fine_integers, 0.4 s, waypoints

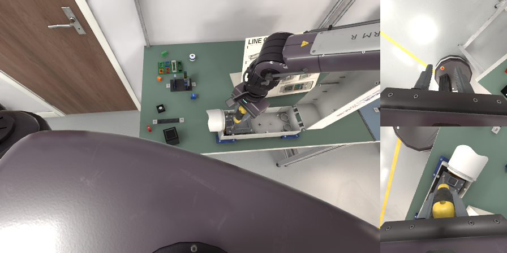R 447 -56 1062, 0 0 -100, 57 82 0, 31. L 108 539 1054, -1 0 -100, 87 -50 0, 44. Base. Head 20 66. Camera 110 23 1600, 38 14 -91, 34 -94 0
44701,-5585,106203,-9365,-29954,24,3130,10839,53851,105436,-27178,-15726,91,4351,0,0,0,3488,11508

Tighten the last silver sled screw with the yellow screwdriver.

44723,-5482,106044,-5239,-30938,52,0,10824,53914,105401,-27183,-15727,91,4351,7,-8,0,3480,11506
